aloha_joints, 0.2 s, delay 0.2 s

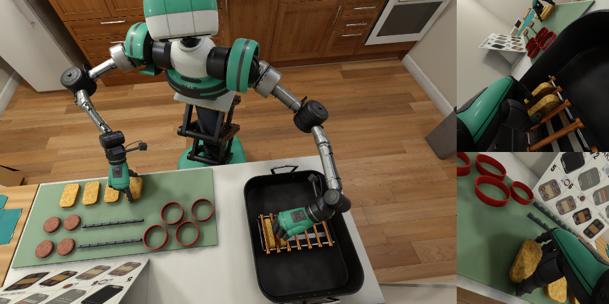R joints 81 50 -84 110 52 -60 46, 535 -110 30, 0 0 -100, 94 35 0, 67, tips 15 -9 124, 15 102 125, 6 45 64, -10 42 57, -22 42 51. L joints 39 67 -18 68 110 -77 -86, 530 477 67, 28 -6 -96, -40 90 -17, 11, tips 15 -28 124, 15 -65 126, 7 -43 72, -10 -41 64, -21 -39 58. Torso joints 243. Base. Camera 721 369 846, -48 -17 -86, -30 95 -2
[0.684, 1.171, -0.313, 1.189, 1.926, -1.337, -1.498, 0.11, 0.015, -0.028, 0.124, 0.015, -0.065, 0.126, 0.007, -0.043, 0.072, -0.010, -0.041, 0.064, -0.021, -0.039, 0.058, 1.419, 0.875, -1.468, 1.913, 0.910, -1.045, 0.811, 0.70, 0.015, -0.009, 0.124, 0.015, 0.102, 0.125, 0.006, 0.045, 0.064, -0.010, 0.042, 0.057, -0.022, 0.042, 0.051, 0.243, 0.000, 0.000, 0.000]

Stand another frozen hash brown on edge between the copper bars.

[0.660, 1.246, -0.305, 1.342, 1.981, -1.290, -1.384, 0.22, 0.015, -0.021, 0.124, 0.015, -0.072, 0.126, 0.006, -0.043, 0.073, -0.010, -0.040, 0.065, -0.021, -0.039, 0.058, 1.451, 0.857, -1.400, 1.901, 1.040, -1.047, 0.786, 0.54, 0.015, -0.001, 0.126, 0.015, 0.093, 0.127, 0.006, 0.045, 0.063, -0.010, 0.042, 0.057, -0.021, 0.041, 0.052, 0.243, 0.000, 0.000, 0.000]
